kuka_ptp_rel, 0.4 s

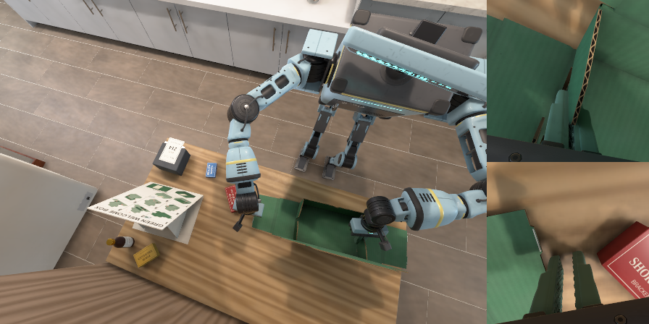R joints 128 37 -118 67 -75 72 -158, 629 -327 815, 0 -1 -100, 8 -100 1, 12. L joints 121 24 -104 94 -117 75 -89, 604 111 825, 42 10 -90, 25 -97 1, 2. Torso joints 360. Base. Camera 742 -244 1771, -31 -18 -94, -33 94 -7

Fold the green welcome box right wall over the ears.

R: PTP_REL {A1 -0.57, A2 -1.00, A3 0.27, A4 0.09, A5 -0.14, A6 -0.24, A7 0.95}
L: PTP_REL {A1 -0.03, A2 -0.01, A3 0.00, A4 -0.11, A5 0.02, A6 -0.05, A7 -0.09}
L: GRIP(0.0)
